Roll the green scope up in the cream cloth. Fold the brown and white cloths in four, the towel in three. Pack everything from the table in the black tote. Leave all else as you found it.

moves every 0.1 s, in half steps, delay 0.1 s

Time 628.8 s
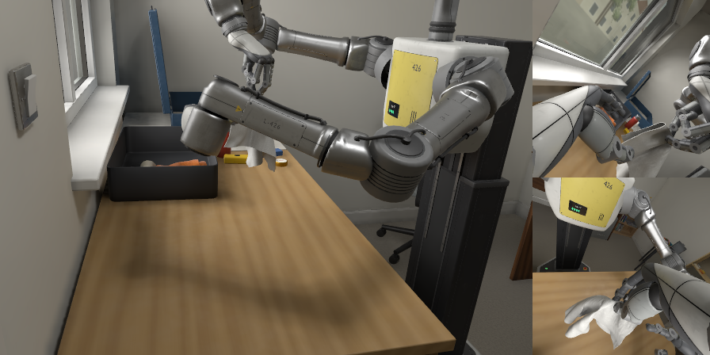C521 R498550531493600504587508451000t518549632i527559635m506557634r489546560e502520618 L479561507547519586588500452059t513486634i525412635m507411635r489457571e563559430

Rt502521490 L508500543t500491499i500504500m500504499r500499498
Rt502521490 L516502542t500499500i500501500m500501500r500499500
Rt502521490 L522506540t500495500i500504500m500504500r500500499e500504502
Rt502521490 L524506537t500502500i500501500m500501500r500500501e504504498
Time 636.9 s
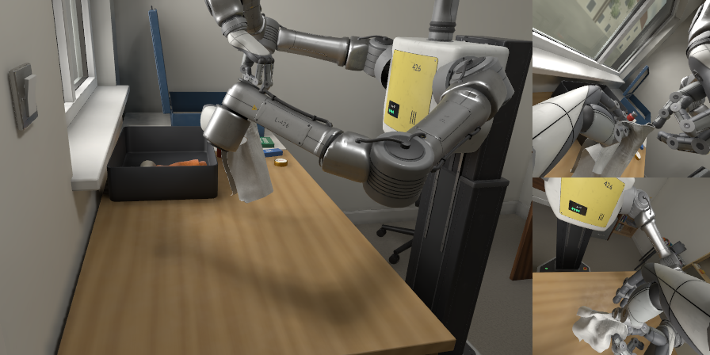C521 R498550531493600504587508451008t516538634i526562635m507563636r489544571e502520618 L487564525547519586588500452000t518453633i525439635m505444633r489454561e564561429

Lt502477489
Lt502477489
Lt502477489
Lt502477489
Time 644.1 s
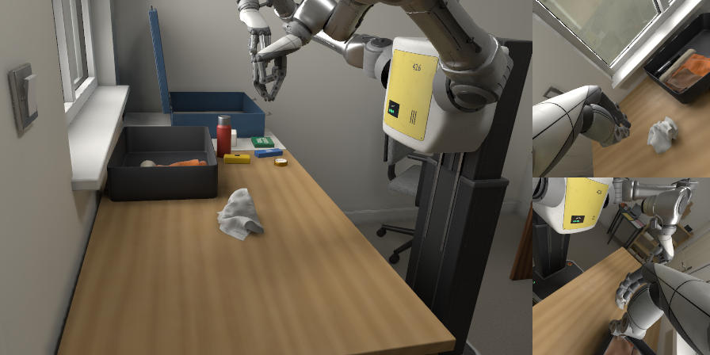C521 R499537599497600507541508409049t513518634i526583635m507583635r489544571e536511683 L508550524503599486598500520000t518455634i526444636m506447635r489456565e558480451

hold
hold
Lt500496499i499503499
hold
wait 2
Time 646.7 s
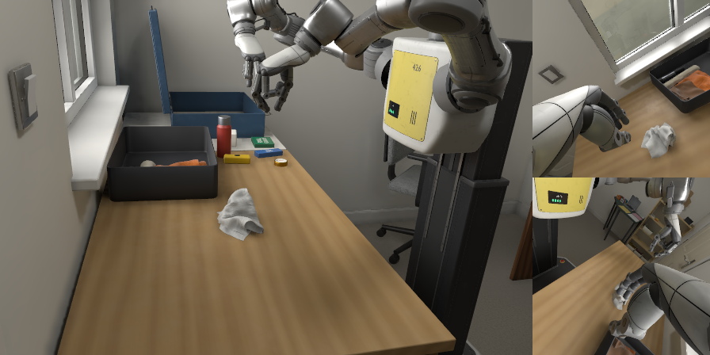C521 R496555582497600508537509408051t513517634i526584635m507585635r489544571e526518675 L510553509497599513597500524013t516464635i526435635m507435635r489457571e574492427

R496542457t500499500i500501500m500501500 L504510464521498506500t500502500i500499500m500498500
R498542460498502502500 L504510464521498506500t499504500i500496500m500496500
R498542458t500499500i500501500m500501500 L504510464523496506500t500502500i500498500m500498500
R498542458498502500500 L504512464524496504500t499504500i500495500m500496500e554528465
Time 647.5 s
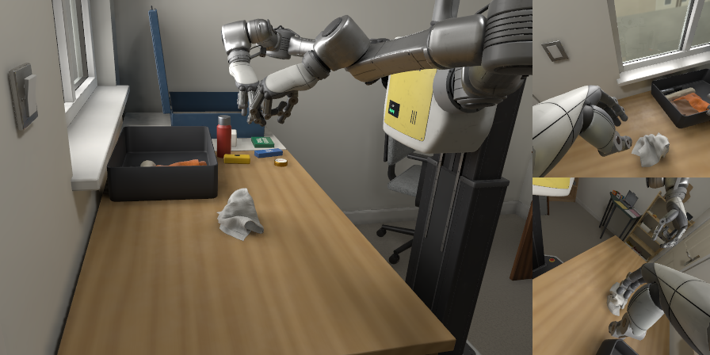C521 R494574564498600506535507406054t513516634i526586635m507586635r489544571e516530664 L510558496487590543596500529028t515471635i526427635m507427635r489457571e596505411

R497538453496502502500 L501514468521496508500
R496536455496502500500 L501514470521496508500
R496536455496502500500 L501514470521498508500
R497536453496502500500e482526460 L501516470521498506500
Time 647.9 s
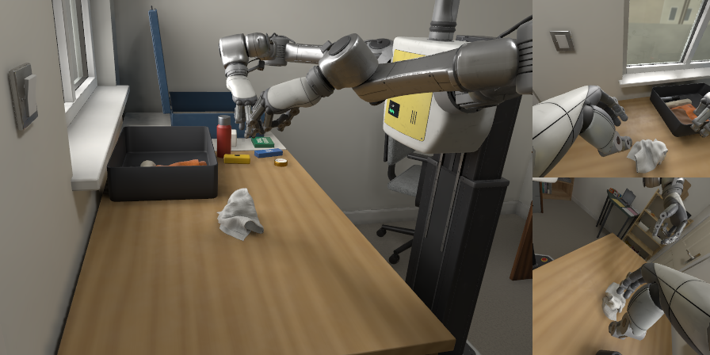C521 R493582555499600505534505406054t513516634i526586635m507586635r489544571e512536657 L510561490482581555595500531029t515472635i526427635m507427635r489457571e606511407

R497536453496502500500e484526462 L501518470521496506500
R496538455496502500500e485524464 L501516472521496508500
R498540458e487530465 L501518474521496508500
R498540460496500502500 L501518474521496508500
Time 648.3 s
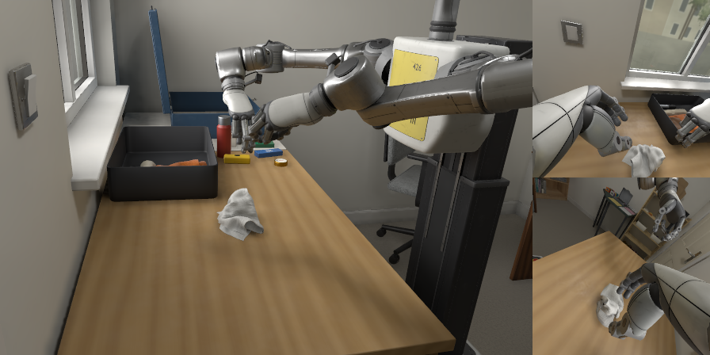C521 R492590545500600503532503405054t513516634i526586635m507586635r489544571e509541649 L509564484477571566594500533029t515472635i526427635m507427635r489457571e615516404

R500544462496500500500 L501518474521496508500
R499548466496502500500 L501520474521496508500
R499550472 L500520476521496508500
R500552478 L500520478521496508500
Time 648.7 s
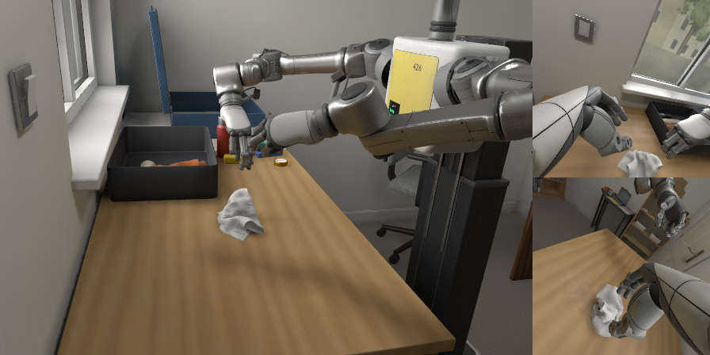C521 R491599536500600501532501405054t513516634i526586635m507586635r489544571e507548642 L509568478471559575593500536029t515472635i526427635m507427635r489457571e621524403

R504552484 L498520480519496508500
R503548490 L498518482517496508500
R503538494 L499514486515496508500
R502528498 L501510490512496505500
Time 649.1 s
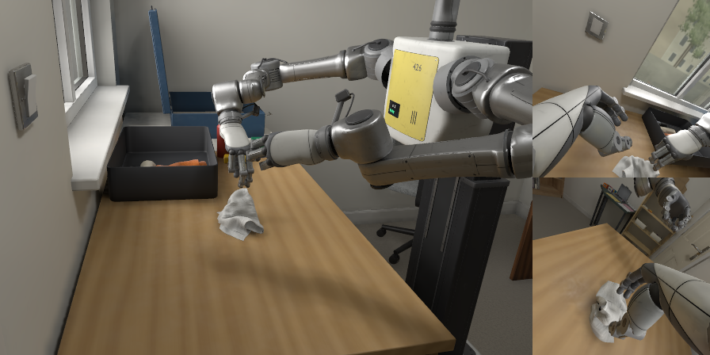C521 R491610532500600500531500405054t513516634i526586635m507586635r489544571e507555638 L508571474466547582592500538029t515472635i526427635m507427635r489457571e626537402

R502518500 L500506496508498503500
L500500500
hold
hold
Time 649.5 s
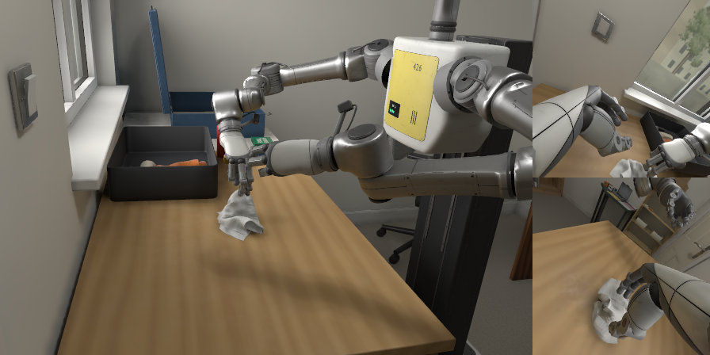C521 R491615532500600500531500405054t513516634i526586635m507586635r489544571e507557638 L508573472464541584592500540029t515472635i526427635m507427635r489457571e628544402

hold
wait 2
R500498504 L501498506
R499498506
hold
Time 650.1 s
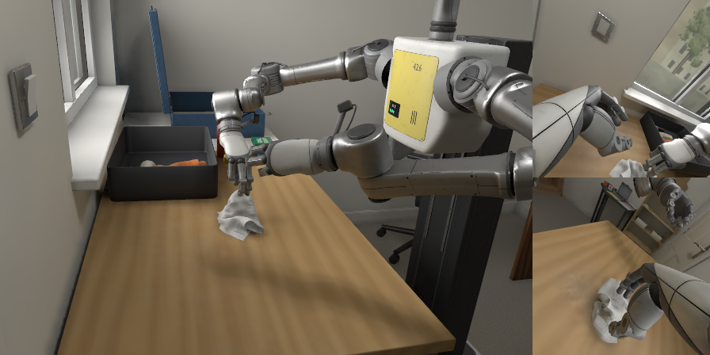C521 R491615532500600500531500405054t513516634i526586635m507586635r489544571e507557638 L507573472464541584592500540029t515472635i526427635m507427635r489457571e628544402

hold
hold
R506506503
R508516503
R510520503498498500500
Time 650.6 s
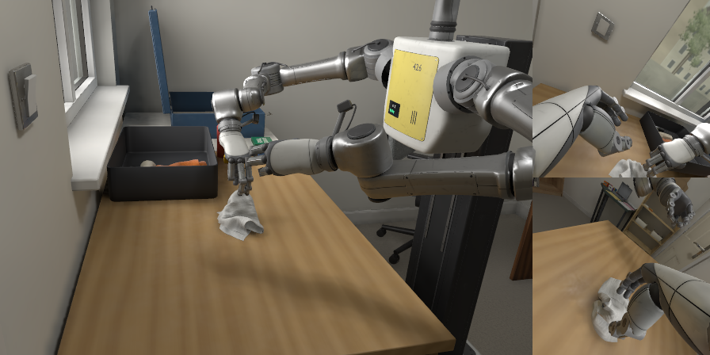C521 R491615532500600500531500405054t513516634i526586635m507586635r489544571e508558638 L507573472464541584592500540029t515472635i526427635m507427635r489457571e628545402

R508520503i500499500m500499500
R506520503e500506496
R504520502t500502500i500498500
R502520502t500504500m500499500
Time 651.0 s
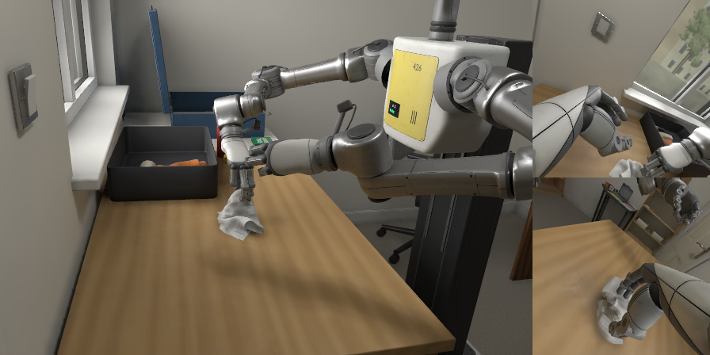C521 R493620532500600499532499405053t513516634i526585635m507586635r489544571e508560638 L507573472464541584592500540029t515472635i526427635m507427635r489457571e628545402

R502520502t501509499i499496499m500496499r500500498
R502512502t500501500i500499500m500499500r500499500
Rt500498500i500501500
Rt499496500
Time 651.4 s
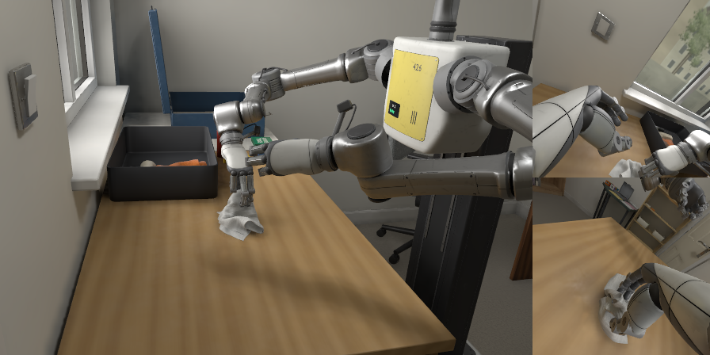C521 R493624532500600499532499405044t514522634i525582635m507583635r489544570e509562638 L507573472464541584592500540029t515472635i526427635m507427635r489457571e628545402

Rr500500501
Rt500502500i500498500m500499500
Rt500503500i500499500
Rt501511499i499495500m500495499r500501498
Rt500501500i500499500m500498500r500501500
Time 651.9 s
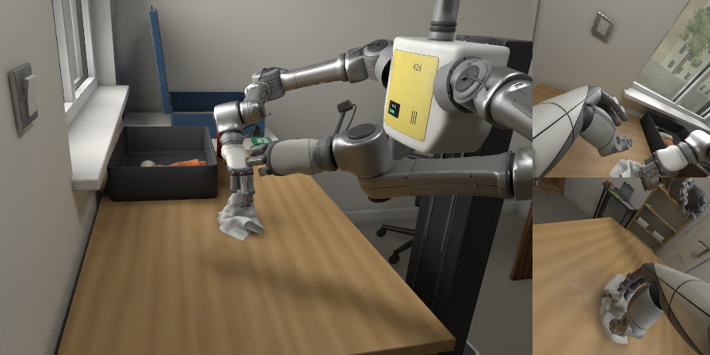C521 R493624532500600499532499405046t514521634i526582635m507583635r489543571e509562638 L507573472464541584592500540029t515472635i526427635m507427635r489457571e628545402

Rt500506500i500496500m500497500r500500499
Rt501515497i500492499m500492499r500500498
R500498502t502526492i499486497m500487496r500500497
Rt502524492i499486497m499487496r500500497
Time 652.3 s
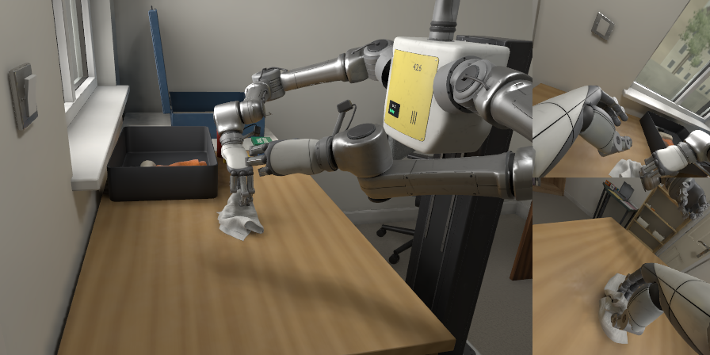C521 R493624532500600499532499405024t516534632i525574635m507575634r489544569e509562638 L507573472464541584592500540029t515472635i526427635m507427635r489457571e628545402

Rt500515495i499490498m499490498r500500497
Rt499508498i499493499m500493499r500500497
Rt499509498i499492499m500493499r500501497
Rt500510497i499491498m500493498r500501497
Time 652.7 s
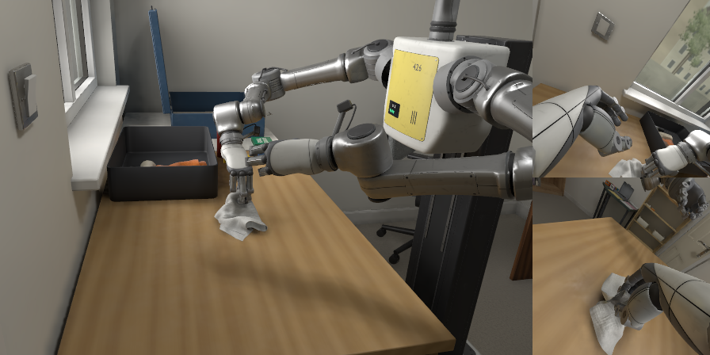C521 R492624532500600499532499405002t519547629i524566634m506565632r489544565e509562638 L507573472464541584592500540029t515472635i526427635m507427635r489457571e628545402

Rt500512496i499489497m500492498r500501497
Rt500513495i499488496m500491497r500501497
Rt500513495
Rt500512495i499488497r500501499
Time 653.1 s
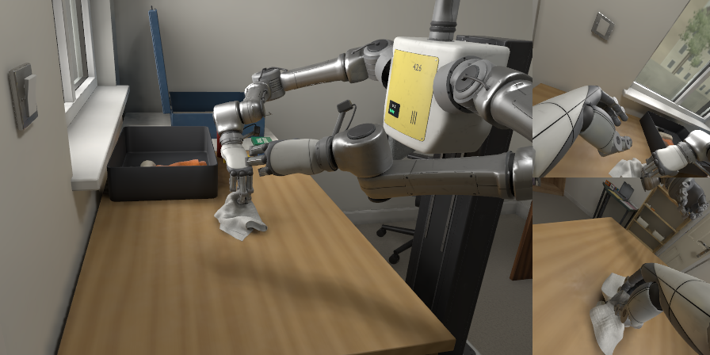C521 R492624532500600499532500405001t518547630i525566634m507564633r489546561e509562638 L507573472464541584592500540029t515472635i526427635m507427635r489457571e628545402

Rt500510496i499490497m499493497r500501499
Rt500508497i499491497m499494498
Rt499505499i499492498m500495499
Rt499503499i499494498m500496499
Rt499503500m500497499
Rt500512496i499490497m500493497r500500501
Rt501519492i498488496m500490495
Rt501519491i498487495m499489495
Rt502519491
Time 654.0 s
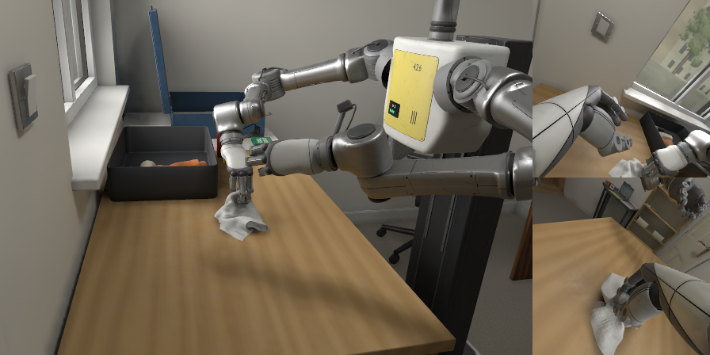C521 R492624532500600499532500405002t518546632i525564635m507562634r489547561e509562638 L507573472464541584592500540029t515472635i526427635m507427635r489457571e628545402

Rt502519491i498486495r500500499
Rt502520491
Rt502520491m500489495
Rt502520491
Rt502520491
Rt502520491i498485495
R502498502502502500500t502520491
R502488502t502520491
